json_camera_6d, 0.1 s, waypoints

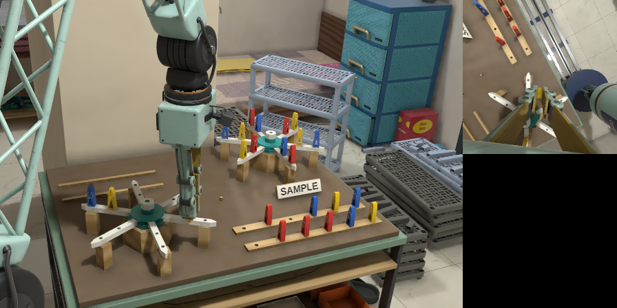R -86 106 1165, -2 89 46, -24 44 -87, 11. Base. Camera 1538, 5 -89 -45
{"arm": {"position": [-0.086, 0.106, 1.165], "rotation": [0.970, 0.128, -0.207, -0.243, 0.439, -0.865], "gripper": 0.011}, "base": [0.000, 0.000, 0.000]}

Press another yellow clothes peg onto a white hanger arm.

{"arm": {"position": [-0.169, 0.110, 1.144], "rotation": [0.960, -0.085, 0.266, 0.275, 0.443, -0.853], "gripper": 0.000}, "base": [0.000, 0.000, 0.000]}
